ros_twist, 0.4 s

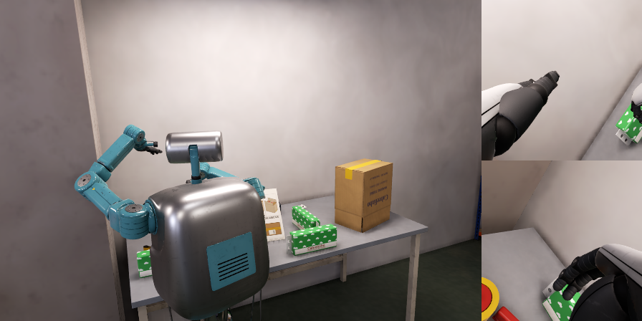R 550 -179 1042, 4 9 -99, 99 10 5, 52, tips 15 13 125, 24 80 125, 6 80 126. L 527 7 1282, 17 -12 -98, -80 56 -21, 30, tips 56 -104 74, 27 -144 96, 4 -153 102. Base. Camera -973 520 1607, 80 -56 -21, -58 -82 -5

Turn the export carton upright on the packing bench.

right_twist: {linear: {x: -0.124, y: -0.054, z: 0.194}, angular: {x: -0.07, y: -0.06, z: 0.20}}
right_gripper: {position: 0.052}
right_thumb: {thumb_x: 0.000, thumb_y: 0.000, thumb_z: 0.000}
right_index: {index_x: 0.000, index_y: 0.000, index_z: 0.000}
right_middle: {middle_x: 0.000, middle_y: 0.000, middle_z: 0.000}
left_twist: {linear: {x: 0.000, y: 0.000, z: 0.000}, angular: {x: 0.00, y: 0.00, z: 0.00}}
left_gripper: {position: 0.030}
left_thumb: {thumb_x: 0.000, thumb_y: 0.000, thumb_z: 0.000}
left_index: {index_x: 0.000, index_y: 0.000, index_z: 0.000}
left_middle: {middle_x: 0.000, middle_y: 0.000, middle_z: 0.000}
cmd_vel: {linear: {x: 0.000, y: 0.000}, angular: {z: 0.000}}
